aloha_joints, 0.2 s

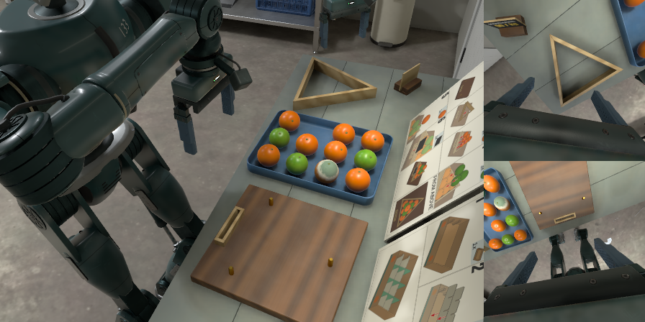R joints 111 18 -83 105 -68 97 -91, 352 -9 285, 0 0 -100, 0 -100 0, 110. L joints 36 90 -31 79 -89 92 -49, 372 609 158, 5 -2 -100, -62 -79 -2, 110. Torso joints 385. Base. Camera 730 -495 781, -40 61 -69, 86 51 -5
[0.632, 1.568, -0.545, 1.387, -1.560, 1.606, -0.847, 1.00, 1.929, 0.315, -1.451, 1.830, -1.179, 1.697, -1.580, 1.00, 0.385, 0.000, 0.000, 0.000]

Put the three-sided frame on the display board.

[0.644, 1.530, -0.562, 1.310, -1.610, 1.613, -0.686, 1.00, 1.922, 0.316, -1.457, 1.839, -1.188, 1.689, -1.576, 1.00, 0.390, 0.000, 0.000, 0.000]
